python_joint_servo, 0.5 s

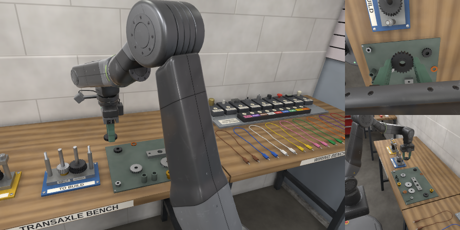R joints -22 33 75 0 73 -66, 566 132 131, 0 0 -100, 100 -3 0, 42. Torso joints 429. Base. Camera -138 215 564, 82 -36 -45, -38 -92 6
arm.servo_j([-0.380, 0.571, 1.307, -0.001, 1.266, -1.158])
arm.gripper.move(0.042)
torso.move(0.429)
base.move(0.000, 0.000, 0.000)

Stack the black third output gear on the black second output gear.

arm.servo_j([-0.565, 0.604, 1.201, 0.004, 1.338, -0.975])
arm.gripper.move(0.032)
